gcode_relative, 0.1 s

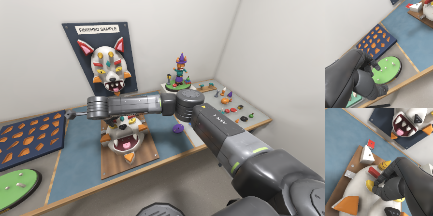R 528 71 94, 1 0 -100, 99 -11 1, 0, tips 15 37 125, 17 53 126, 7 44 74, -10 40 66, -21 39 59. L 272 419 225, 0 0 -100, -100 0 0, 24, tips 15 -20 124, 15 -74 125, 6 -44 74, -10 -40 66, -21 -39 59. Base. Camera 87 -27 550, 69 -27 -68, -35 -94 1

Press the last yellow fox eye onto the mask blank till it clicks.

T1 G91 G1 X0.2 Y-0.2 Z-3.1 A0.0 B0.0 C0.0 S0.2
